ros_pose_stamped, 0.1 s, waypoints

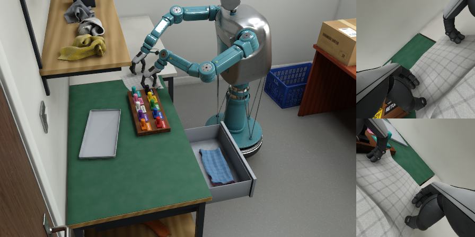R 705 -71 818, 2 1 -100, 96 27 2, 35, tips 15 22 124, 21 72 125, 4 72 125. L 665 114 818, 2 0 -100, -99 -14 -2, 35, tips 15 -22 124, 21 -72 125, 4 -72 125. Base. Camera 925 1845 1901, -20 -77 -61, -97 24 1
right_pose: {position: {x: 0.7049, y: -0.0714, z: 0.8184}, orientation: {x: 0.602, y: 0.798, z: 0.008, w: 0.003}}
right_gripper: {position: 0.0346}
right_thumb: {thumb_x: 0.0154, thumb_y: 0.0221, thumb_z: 0.1239}
right_index: {index_x: 0.0212, index_y: 0.0718, index_z: 0.1251}
right_middle: {middle_x: 0.0041, middle_y: 0.0716, middle_z: 0.1251}
left_pose: {position: {x: 0.6652, y: 0.1136, z: 0.8184}, orientation: {x: -0.756, y: 0.654, z: -0.006, w: 0.005}}
left_gripper: {position: 0.0351}
left_thumb: {thumb_x: 0.0151, thumb_y: -0.0218, thumb_z: 0.1242}
left_index: {index_x: 0.0210, index_y: -0.0719, index_z: 0.1254}
left_middle: {middle_x: 0.0041, middle_y: -0.0718, middle_z: 0.1250}
base: {forward: 0.0000, left: 0.0000, turn_left: 0.000}

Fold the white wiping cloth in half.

right_pose: {position: {x: 0.7049, y: -0.0714, z: 0.8151}, orientation: {x: 0.603, y: 0.798, z: 0.006, w: 0.003}}
right_gripper: {position: 0.0345}
right_thumb: {thumb_x: 0.0155, thumb_y: 0.0217, thumb_z: 0.1240}
right_index: {index_x: 0.0212, index_y: 0.0721, index_z: 0.1252}
right_middle: {middle_x: 0.0040, middle_y: 0.0719, middle_z: 0.1251}
left_pose: {position: {x: 0.6653, y: 0.1136, z: 0.8151}, orientation: {x: -0.753, y: 0.658, z: -0.003, w: 0.004}}
left_gripper: {position: 0.0354}
left_thumb: {thumb_x: 0.0154, thumb_y: -0.0218, thumb_z: 0.1241}
left_index: {index_x: 0.0210, index_y: -0.0713, index_z: 0.1253}
left_middle: {middle_x: 0.0041, middle_y: -0.0717, middle_z: 0.1250}
base: {forward: 0.0000, left: -0.0007, turn_left: 0.000}
